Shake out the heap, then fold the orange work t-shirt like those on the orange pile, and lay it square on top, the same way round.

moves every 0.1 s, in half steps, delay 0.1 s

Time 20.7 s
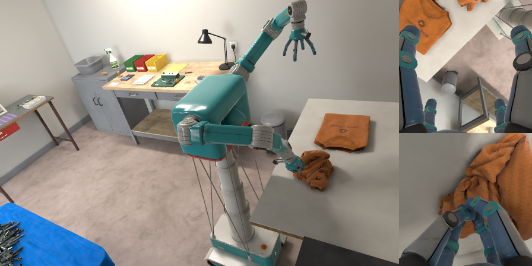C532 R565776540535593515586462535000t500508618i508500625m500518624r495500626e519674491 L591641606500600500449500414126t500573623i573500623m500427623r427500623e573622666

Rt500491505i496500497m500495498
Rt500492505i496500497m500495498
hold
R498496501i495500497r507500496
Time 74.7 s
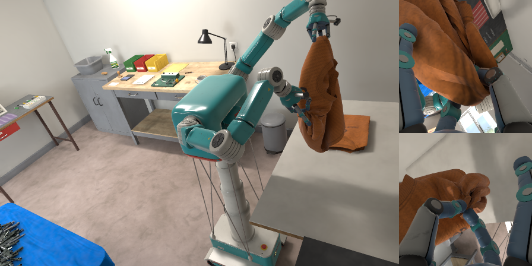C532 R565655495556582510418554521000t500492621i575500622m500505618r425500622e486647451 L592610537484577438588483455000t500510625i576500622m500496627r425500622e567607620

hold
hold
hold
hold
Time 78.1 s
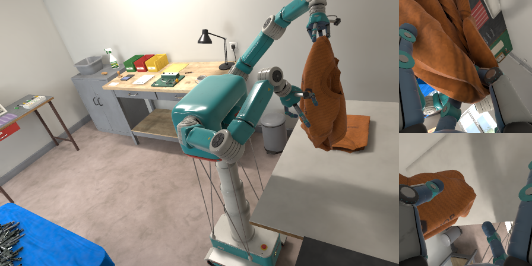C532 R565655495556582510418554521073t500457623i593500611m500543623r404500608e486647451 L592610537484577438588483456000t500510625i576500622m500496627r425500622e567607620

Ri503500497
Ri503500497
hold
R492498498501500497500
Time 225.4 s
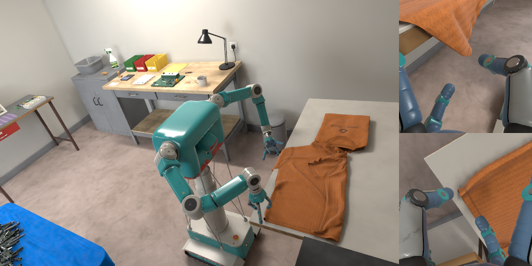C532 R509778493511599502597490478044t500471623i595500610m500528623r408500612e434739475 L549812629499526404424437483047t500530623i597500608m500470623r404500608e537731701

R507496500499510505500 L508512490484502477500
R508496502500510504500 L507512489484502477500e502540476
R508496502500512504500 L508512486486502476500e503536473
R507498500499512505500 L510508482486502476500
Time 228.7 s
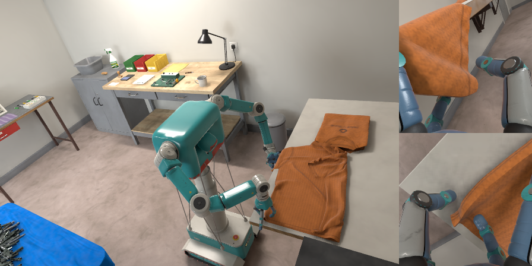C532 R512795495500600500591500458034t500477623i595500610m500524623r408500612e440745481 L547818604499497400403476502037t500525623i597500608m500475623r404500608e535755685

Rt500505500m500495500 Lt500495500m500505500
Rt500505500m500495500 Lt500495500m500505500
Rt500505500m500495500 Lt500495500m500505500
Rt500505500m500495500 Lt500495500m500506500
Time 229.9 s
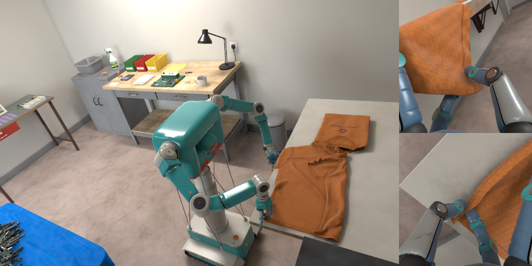C532 R512795495500600500591500458001t500494624i595500610m500508625r408500612e440745481 L547818604499497400403476502001t500507624i597500608m500493624r404500608e535755685

Rt500508496i501500499m500484495 Lt500494499m500508501
Rt500520486i499500501m500467479r498500498 Lt500493499m500509500
Rt500531475i496500503m500453460r501500501 Lt500485491i498500502m500523487r501500501
Rt500534471i494500505m500451452r503500503 Lt500474481i496500504m500542469r503500503
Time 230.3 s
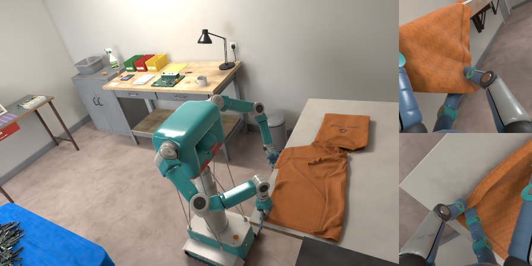C532 R512795495500600500591500458000t500493625i594500610m500505627r408500612e440745481 L547818604499497400403476502000t500505626i597500608m500493628r404500608e535755685

Ri494500504r504500503 Lt500466470i495500504m500551451r505500504
R500498500i495500504r504500503 Lt500467471i494500505r505500504
Ri494500504r504500503 Li495500504r505500504
Rt500531473i494500504 Li495500504r505500504
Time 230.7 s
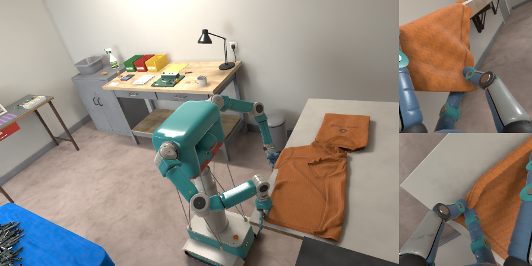C532 R512795495500600500591500458000t500496624i588500616m500506628r413500616e440745481 L547818604499497400403476501000t500504624i591500613m500494628r409500612e535755685

Ri496500502 L498498501500500500500i495500504m500551451r506500504
Rt500530474i497500502 Lt500469473r506500504
Ri497500502 Lr506500504
Ri497500502 Lr506500503
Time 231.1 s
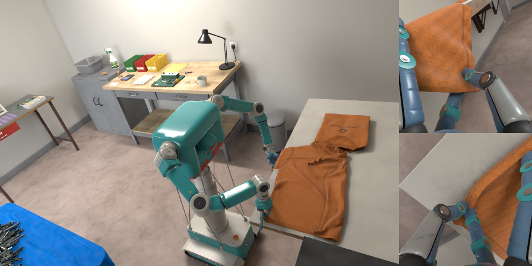C532 R512795495500600500591500458000t500497623i583500619m500506628r415500618e440745481 L547818604499497400403476502000t500503624i586500617m500493628r415500617e535755685

Ri499500500 Lr506500503
Lr505500503
Ri500500499 L497494502500500504500r505500502
R498494501i497500501 L488488507502502515500
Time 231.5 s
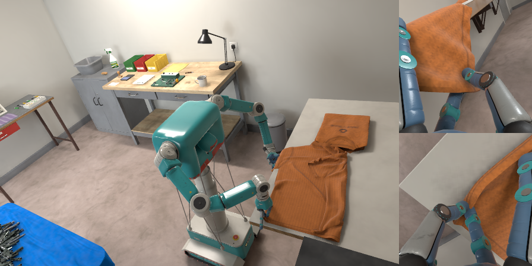C532 R512795495500600500591500458000t500497623i580500620m500506628r415500618e440745481 L547818604499497400403475502000t500503624i585500617m500493628r422500621e535754685

R497492502i496500502 L479480512506504526500
R497490502i496500502 L476474514507504531500
R497490502 L478472513507504531500
R497490502 L479472512505504532500
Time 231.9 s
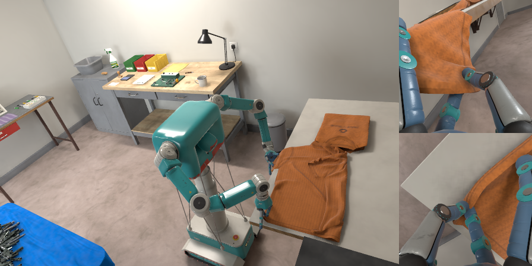C532 R511794495500600500591500458000t500497623i577500621m500506628r415500618e440745481 L543815606497501400410457502000t500503624i585500617m500493628r425500622e537748690

R495492503 L481468511508504533500
R493492504 L481464511509504532500
R492492502 L481460511511504531500
R492492502 L482456508512504532500
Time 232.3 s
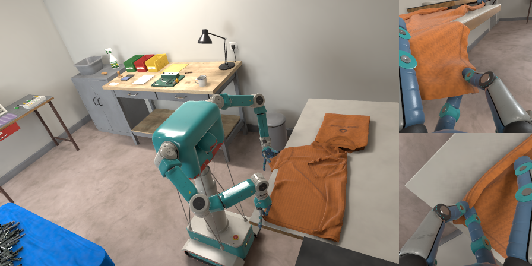C532 R511793496500600500591500458000t500497623i576500622m500506628r415500618e439745480 L539809609495505400421439501000t500503624i585500617m500493628r425500622e538741693

R490492503 L483454507514504531500
R489492504 L485458506513504530500
R489494504 L487464505511504531500
R489496504 L488470503511504531500
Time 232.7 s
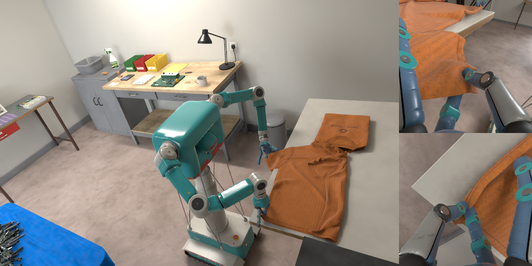C532 R509791496500600500591500458000t500497623i576500622m500506628r415500618e438745479 L535800611490514402440420495000t500503624i585500617m500493628r425500622e540728697

R486496504 L489474502513502530500
R485496502 L489478502513500530500
R483496503 L489480502511500531500
R483498503 L488484500511502531500
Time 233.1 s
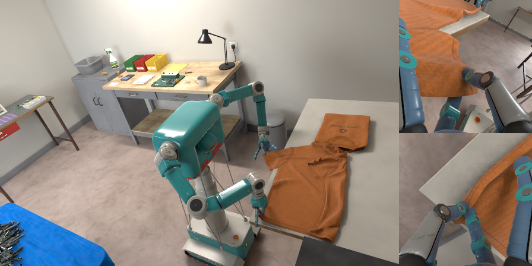C532 R506791497500600500591500458000t500497623i576500622m500506628r415500618e436745478 L533795611486520403457411488000t500503624i585500617m500493628r425500622e541722698

R483498503 L488488500512500528500
R480498502 L487490501510500522500
R479496503 L483492503509500516500e502486496
R479496503 L482492501507498512500e502488496
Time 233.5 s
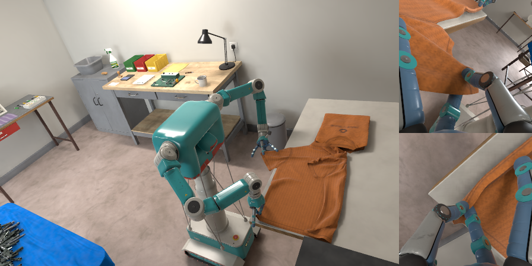C532 R502791497500600500591500458000t500497623i576500622m500506628r415500618e432746477 L530793611481525405477405479000t500503624i585500617m500493628r425500622e541717697

R477496504 L482492501507498512500e501492497
R475498505 L482492501507498512500e498494504
R473498505 L480494502507498512500e494498510
R472498503 L480494502507498512500e493502511
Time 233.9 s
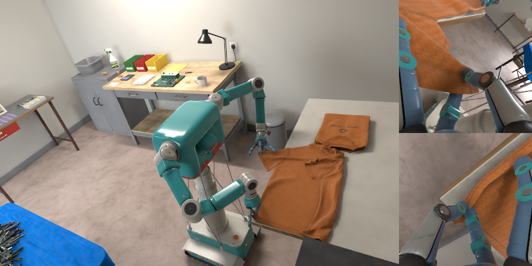C532 R497791498500600500591500458000t500497623i576500622m500506628r415500618e428747475 L527792611481529406486404474000t500503624i585500617m500493628r425500622e541715698

R470496504 L478494502507498512500e494498510
R470496504 L476494503507498512500e496500505
R468498505 L475494501507500512500e498498504
R466498506 L475494501507500512500e498498504
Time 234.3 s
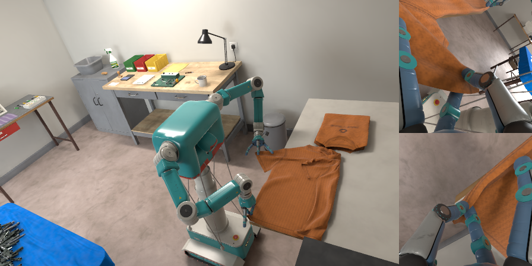C532 R492791499500600500591500458000t500497623i576500622m500506628r415500618e424747474 L523792612480531407494405469000t500503624i585500617m500493628r425500622e540715700

R464498505 L475494501505498513500e499498503
R464496505e472494488 L474496504507498512500
R462498506 L472496503507498512500
R462498506 L470494501507498512500
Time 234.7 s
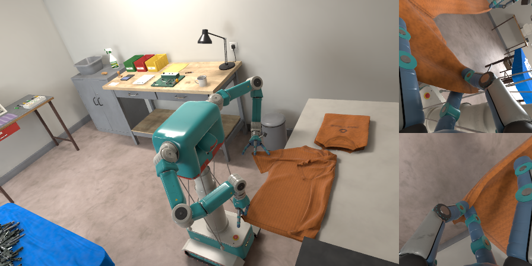C532 R483791500500600500591500458000t500497623i576500622m500506628r415500618e416747471 L517791612477534409505407464000t500502623i585500617m500493628r425500622e540714700

R459498505 L470496501507498512500
R459496505 L469496502507498512500
R464498505 L473496502504498511500
R477498504 L483498503
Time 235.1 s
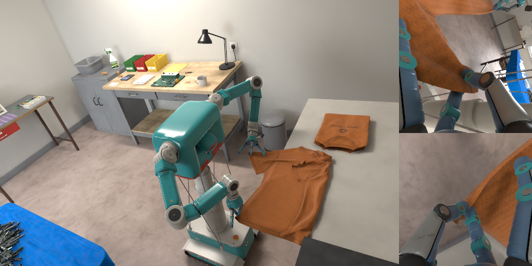C532 R475791501500600500591500458000t500497623i576500622m500506628r415500618e409746470 L510791612476537410514410459000t500502623i585500617m500494628r425500622e539715701

Lt500470474
hold
L500498500
hold
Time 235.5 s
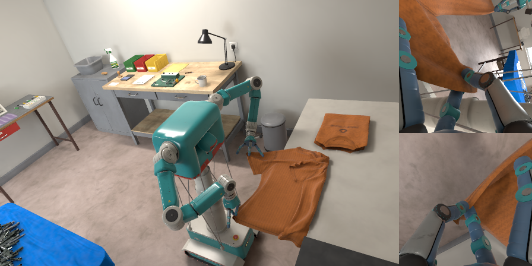C532 R473791501500600500591500458000t500497623i576500622m500506628r415500618e408746470 L509791612475537410516410459000t500502623i585500617m500494628r425500622e539715701

hold
hold
hold
hold
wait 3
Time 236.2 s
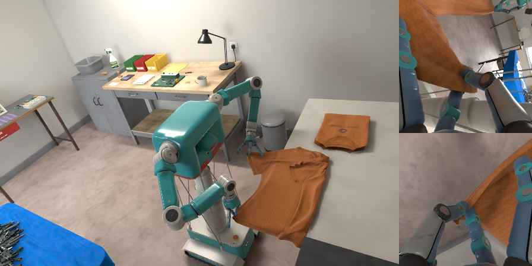C532 R473791501500600500591500458000t500497623i576500622m500506628r415500618e408746470 L509791612475537410515410459000t500502623i585500617m500493628r425500622e539715701

hold
hold
hold
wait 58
R502488496 L504476495506498506500
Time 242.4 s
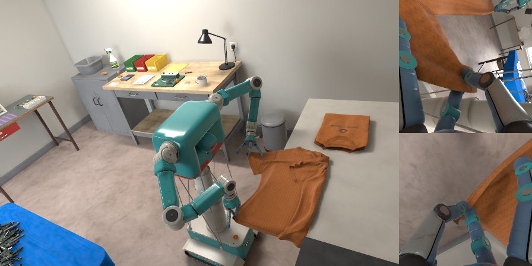C532 R473791501500600500591500458000t500497623i576500622m500506628r415500618e408746470 L509791612475537410515410459000t500502623i585500617m500493628r425500622e539715701

R505478492 L510454489508494514500
R507474491 L513448490508488518500
R506476494e509478492 L512452493508484521500
R507478496e511472491 L512454493509480523500
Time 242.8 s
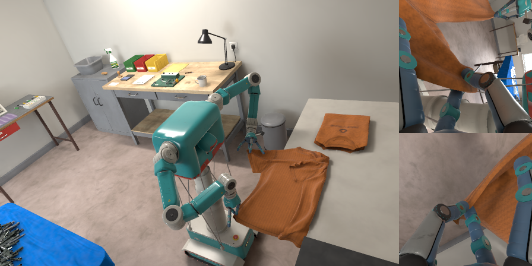C532 R475787500500600500591500458000t500497623i576500622m500506628r415500618e410743468 L512781610478539411530415456000t500502623i585500617m500493628r425500622e537707704

R509478495e512474493 L514456492507480524500
R509478495 L516456491506480522500
R510480494 L517456490506480522500
R510480494 L519458489506480522500
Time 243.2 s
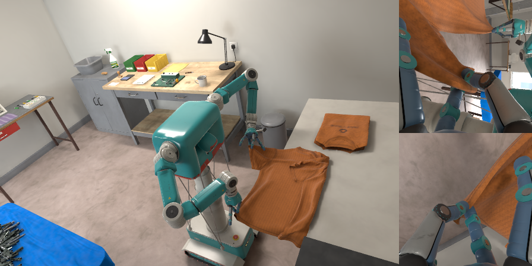C532 R477783499500600500591500458000t500497623i576500622m500506628r415500618e411740467 L515773608484540410548423457000t500502623i585500617m500493628r425500622e534703707

R510480494 L521460488506482522500
R512482493 L522462487504482523500e494476501
R512482493 L522464487503480521500e502464487
R512482493 L524464486503480521500e504458479
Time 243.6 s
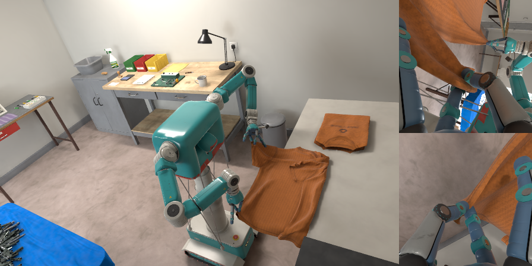C532 R480779497500600500591500458000t500497623i576500622m500506628r415500618e414737467 L520764605491542409568436464000t500502623i585500617m500494628r425500622e532696708

R514484492e512480497 L526466485503480521500e503462482
R516484491e513474495 L528468484504480523500e499476491
R514484492e512478497 L529468483504480523500e496488498
R514486492e513486499 L531470482502478522500
